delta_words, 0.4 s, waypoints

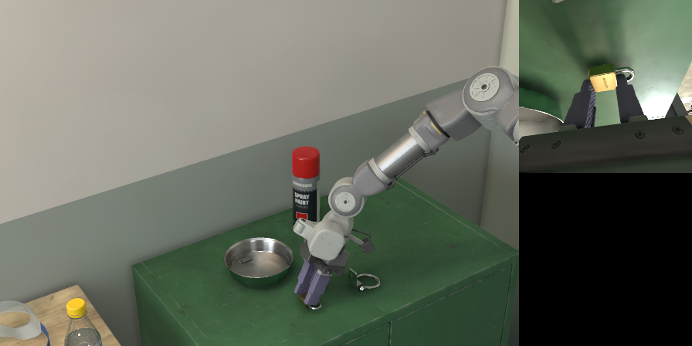R 64 1025 1322, -38 91 -19, 46 0 -89, 30. Camera 1053, -2 49 87, 100 3 0

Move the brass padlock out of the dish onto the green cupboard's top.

R right 1 down 5 tipaway 0 open 15
